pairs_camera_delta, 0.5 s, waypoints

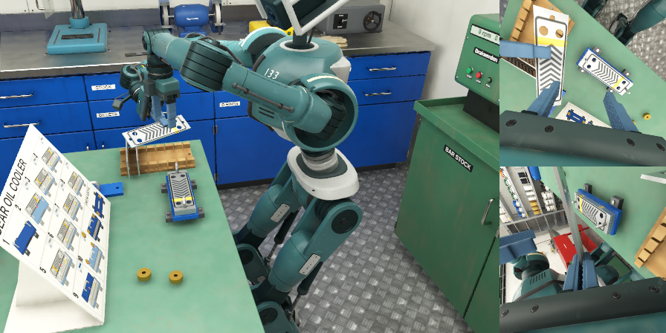R -253 -124 1333, 58 74 -35, -30 59 75, 3. L -231 -132 1223, -2 85 52, 60 43 -68, 72. Base. Camera 750, 2 -85 -52

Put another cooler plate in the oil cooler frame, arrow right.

R: position x=+29 y=+19 z=-29 rotation rx=-19.7 ry=+23.5 rz=+1.6 grip=-3 | L: position x=-12 y=+6 z=+29 rotation rx=-0.3 ry=+16.3 rz=+9.8 | base forward=+0 left=+0 turn_left=+0.0
